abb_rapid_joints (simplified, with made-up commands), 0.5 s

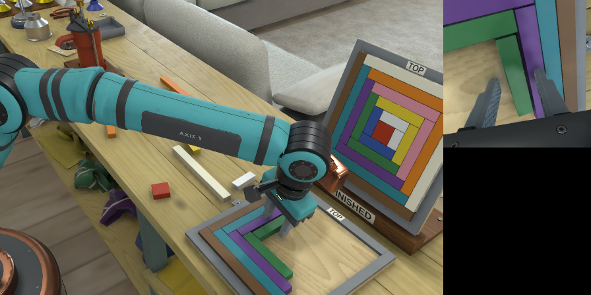R joints 40 30 70 10 90 -48, 735 -517 34, -4 25 -97, -13 96 25, 42. Base. Camera 329 -1047 719, 37 71 -60, 88 -47 -1
MoveAbsJ [40.0,30.2,70.3,9.5,90.1,-48.4], v10, fine, tool0;
g_MoveTo 42.5;
Set_base [0.0,0.0,0.0];

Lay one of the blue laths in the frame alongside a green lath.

MoveAbsJ [39.4,29.3,71.9,9.6,89.4,-48.0], v30, fine, tool0;
Set_base [-0.2,0.2,0.0];
